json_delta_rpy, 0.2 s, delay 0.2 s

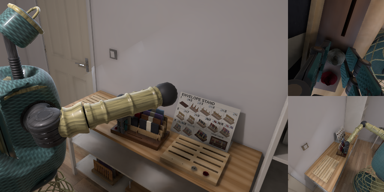R 617 32 831, 0 1 -100, -95 -31 0, 31. Base. Camera -135 -992 1744, 61 65 -45, 74 -67 3

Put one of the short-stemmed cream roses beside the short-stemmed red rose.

{"arm": {"position": {"x": -0.4, "y": -0.3, "z": -0.1}, "grip": 0.42}}
